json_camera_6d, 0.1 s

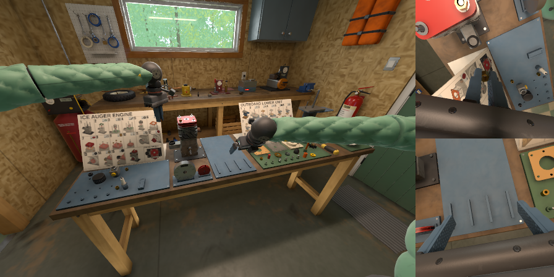R 170 56 683, -14 43 89, 97 -13 22, 106. L -242 -99 698, 0 87 50, -39 46 -80, 12. Base. Camera 518, 0 -86 -50
{"right": {"position": [0.170, 0.056, 0.683], "rotation": [-0.208, -0.894, 0.396, 0.967, -0.129, 0.218], "gripper": 0.106}, "left": {"position": [-0.242, -0.099, 0.698], "rotation": [0.920, 0.197, -0.339, -0.392, 0.458, -0.798], "gripper": 0.012}, "base": [0.000, 0.000, 0.000]}

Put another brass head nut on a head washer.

{"right": {"position": [0.170, 0.056, 0.683], "rotation": [-0.208, -0.894, 0.396, 0.967, -0.128, 0.218], "gripper": 0.106}, "left": {"position": [-0.197, -0.122, 0.716], "rotation": [0.972, 0.120, -0.202, -0.235, 0.486, -0.842], "gripper": 0.006}, "base": [0.000, 0.000, 0.000]}
